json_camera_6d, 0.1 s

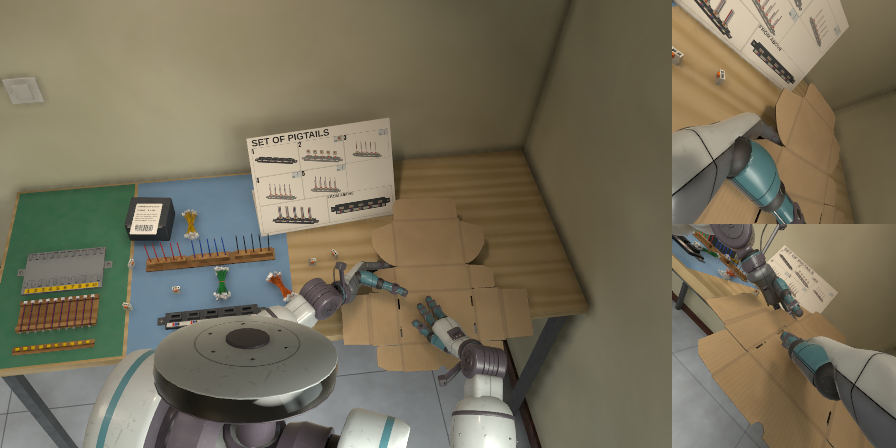R 282 327 1806, 1 44 90, -34 -84 42, 32, tips 72 128 92, 37 174 124, 6 187 130. L 166 152 1860, 98 12 17, 11 38 -92, 119, tips 21 14 152, 30 -130 154, 6 -130 155. Base. Camera 2403, 1 -63 -78
{"right": {"position": [0.282, 0.327, 1.806], "rotation": [-0.940, 0.309, -0.143, -0.340, -0.843, 0.416], "gripper": 0.032, "thumb": [0.072, 0.128, 0.092], "index": [0.037, 0.174, 0.124], "middle": [0.006, 0.187, 0.130]}, "left": {"position": [0.166, 0.152, 1.860], "rotation": [0.171, -0.916, -0.362, 0.112, 0.383, -0.917], "gripper": 0.119, "thumb": [0.021, 0.014, 0.152], "index": [0.030, -0.130, 0.154], "middle": [0.006, -0.130, 0.155]}, "base": [0.000, 0.000, 0.000]}

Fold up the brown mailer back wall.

{"right": {"position": [0.282, 0.334, 1.820], "rotation": [-0.940, 0.310, -0.139, -0.340, -0.847, 0.409], "gripper": 0.033, "thumb": [0.072, 0.128, 0.092], "index": [0.038, 0.177, 0.119], "middle": [0.006, 0.190, 0.125]}, "left": {"position": [0.166, 0.152, 1.859], "rotation": [0.172, -0.916, -0.363, 0.111, 0.384, -0.917], "gripper": 0.119, "thumb": [0.021, 0.014, 0.152], "index": [0.030, -0.130, 0.154], "middle": [0.006, -0.130, 0.155]}, "base": [0.000, 0.000, 0.000]}
